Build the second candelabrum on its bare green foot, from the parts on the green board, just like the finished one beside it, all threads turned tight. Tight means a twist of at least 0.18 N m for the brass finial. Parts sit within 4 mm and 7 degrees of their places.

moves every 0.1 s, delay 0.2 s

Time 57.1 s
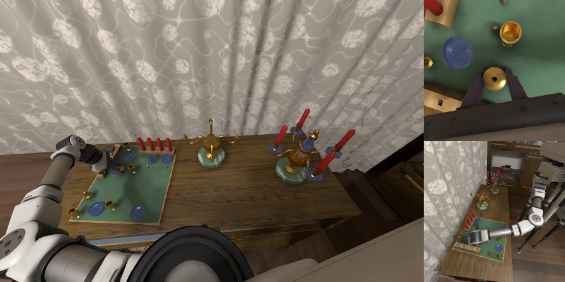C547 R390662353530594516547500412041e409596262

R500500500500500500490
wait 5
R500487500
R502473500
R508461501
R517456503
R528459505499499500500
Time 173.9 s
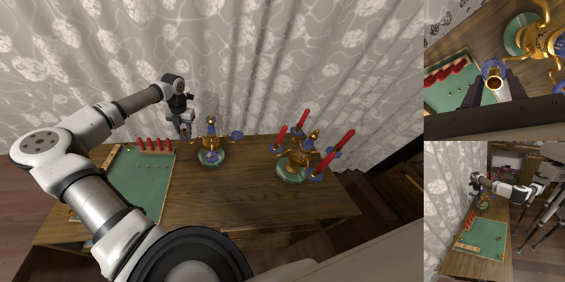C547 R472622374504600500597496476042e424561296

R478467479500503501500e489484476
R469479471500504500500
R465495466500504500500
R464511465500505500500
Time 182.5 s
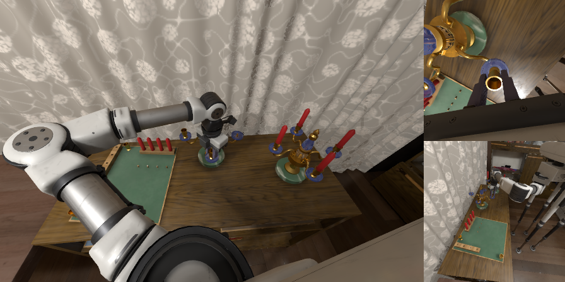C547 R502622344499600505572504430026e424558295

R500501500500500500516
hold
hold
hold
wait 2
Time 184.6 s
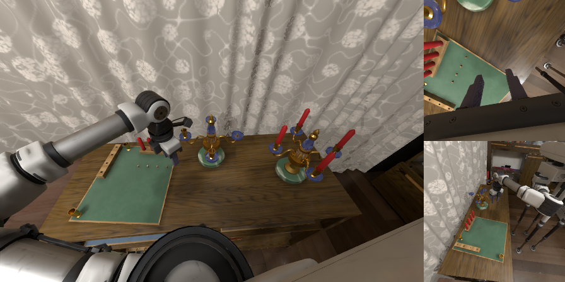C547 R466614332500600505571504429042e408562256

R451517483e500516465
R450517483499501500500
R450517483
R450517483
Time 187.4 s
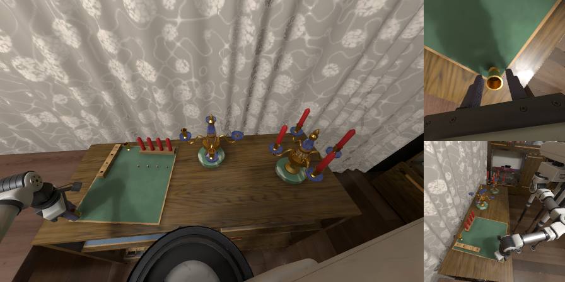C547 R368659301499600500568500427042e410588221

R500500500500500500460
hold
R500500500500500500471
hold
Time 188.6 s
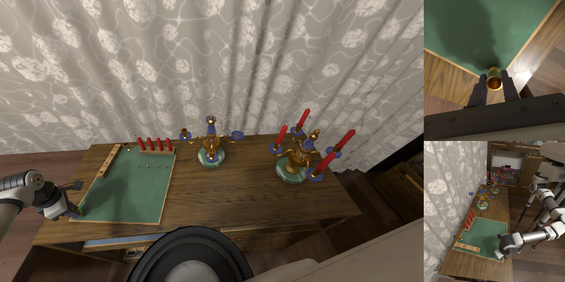C547 R371656301499600500568501427026e410587220

R548478510
R549478510500499500500
R549479510e500493499
R548479509
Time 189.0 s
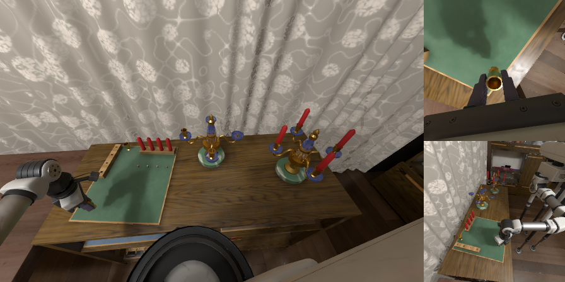C547 R387648304499600500568501427026e411582217

R548479510
R548478510
R549478510
R549479510500499500500
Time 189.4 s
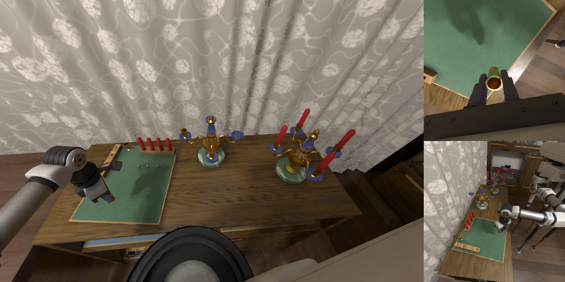C547 R410638309498600500569502427026e410578217

R548479511
R547478512e495490526
R547478514
R546479515499500500500
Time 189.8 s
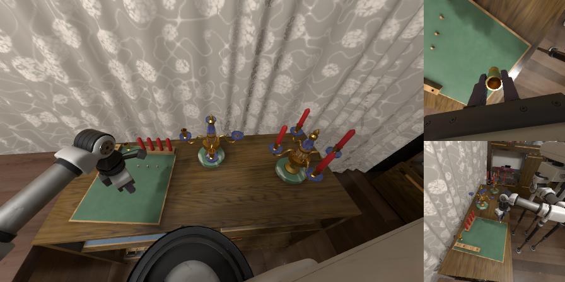C547 R432628313497600500569502428026e409572224

R545479517
R545478519500499500500
R544478520
R543478521
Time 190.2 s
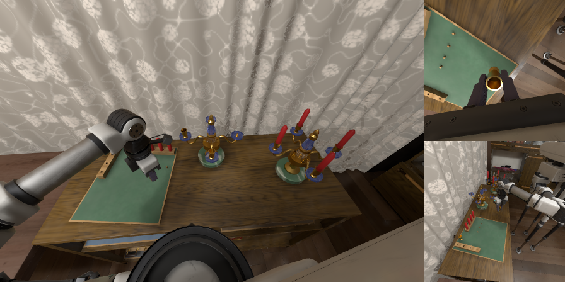C547 R452619320497600499570502428026e407566240

R543478523
R543478524
R542479525500499500500
R541480526
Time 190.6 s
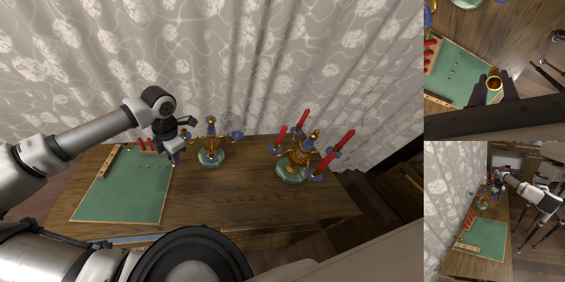C547 R471609330497600500570502429026e410557261

R542483528
R542486529500500500500
R542490531
R542495532
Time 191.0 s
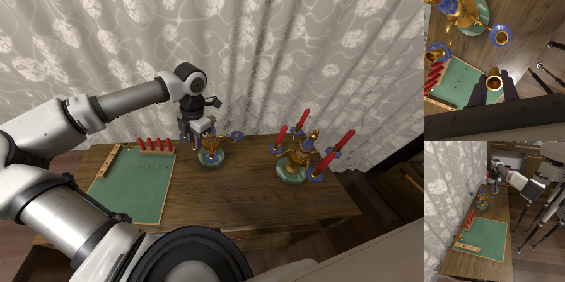C547 R488601340497600499571502429026e419549282

R541502533
R540508534501499501500
R538515533
R537520532
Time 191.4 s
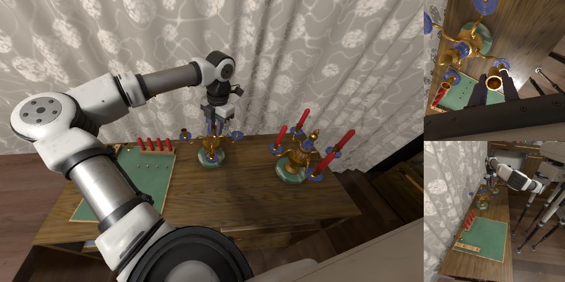C547 R508600355497600499571501430026e434546301

R535525531
R532528530
R525525524
R518519517
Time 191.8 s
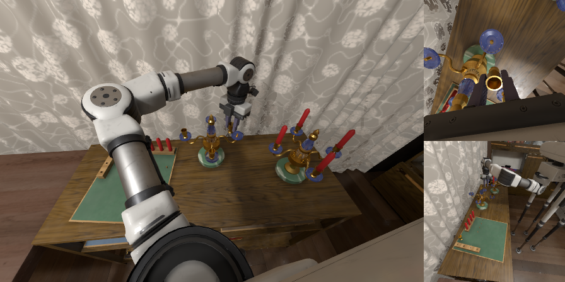C547 R525609368496600499572502430026e450549317

R508510509
R502504502500499500500
hold
R500500500500500500500
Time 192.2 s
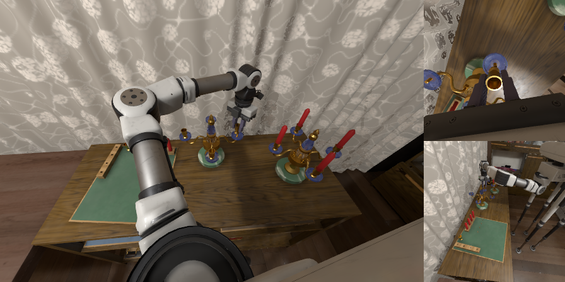C547 R531616375496600499572503430026e459554323

hold
R501501500
R502502500500500499500
R502503501
R502503501500500499500
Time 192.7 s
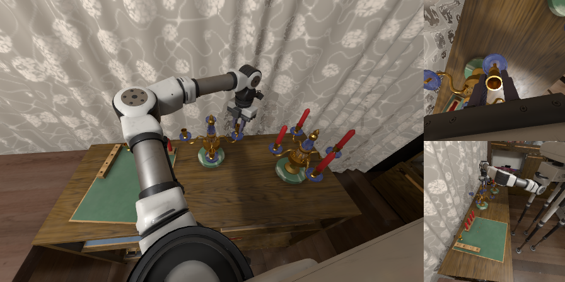C547 R532616375496600499572502431026e459554323

R501503500
R500504500
R500504500
R500504500
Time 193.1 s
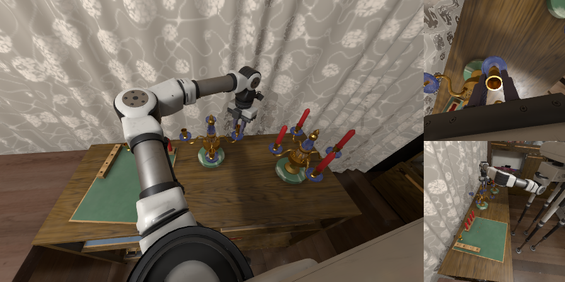C547 R532617375497600499572502431026e459555324

R500505500
R499506500
R500497500
hold
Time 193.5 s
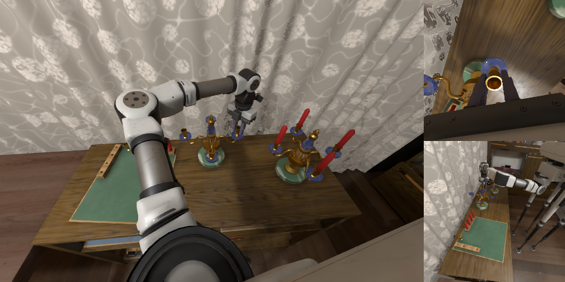C547 R532619375497600499572501431026e459556324

hold
hold
hold
hold
R499500500
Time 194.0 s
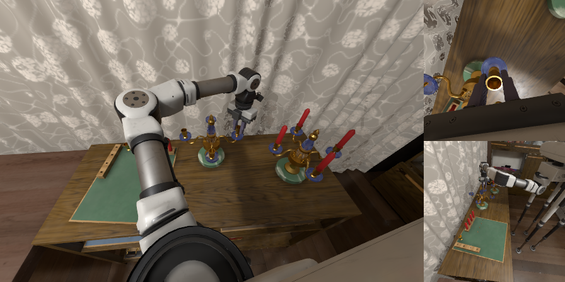C547 R532618375497600499572501431026e459556324

R499501500
R499502500
R499504500
R499505500
R499505500
R499505500
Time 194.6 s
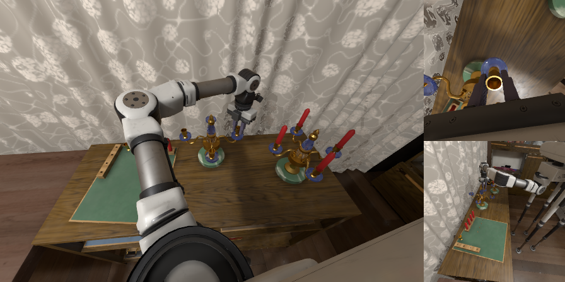C547 R532620375497600499572501431026e459556324

R500505500
R500504500
hold
hold
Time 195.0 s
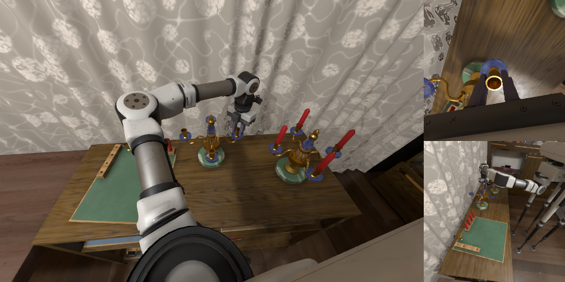C547 R532621375497600499572501431026e458557324

R499501500500500500516
hold
hold
hold
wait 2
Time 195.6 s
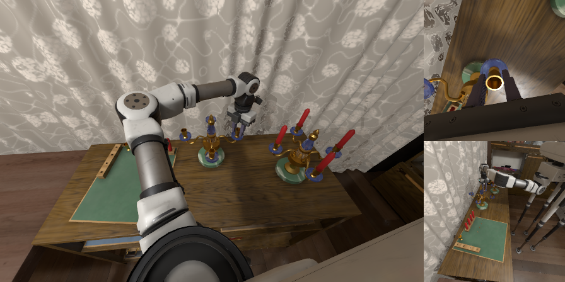C547 R532622375497600499572502431037e459558324

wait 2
R497486497
R493472494501498500500
R485462488502496500500
R477459482503494500500
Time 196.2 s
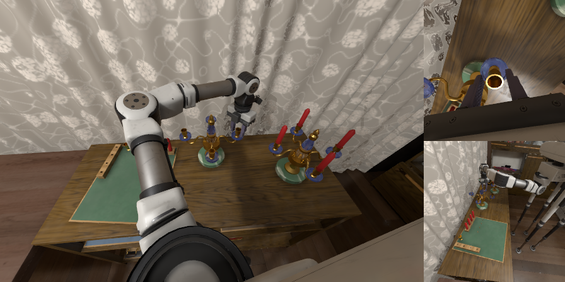C547 R532622375497600499572501431042e458556324

R472458479503493499500
R470460479503493499500e469492475
R462469483503493500500e466502474
R453482487503493500500
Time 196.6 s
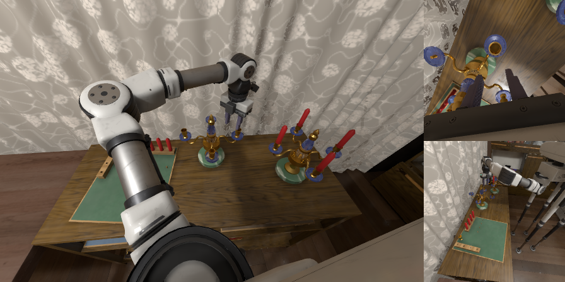C547 R523602368498600504577504437042e448546314

R448497493503493499500
R447507498503494499500
R447515502503494499500
R448518504503493499500
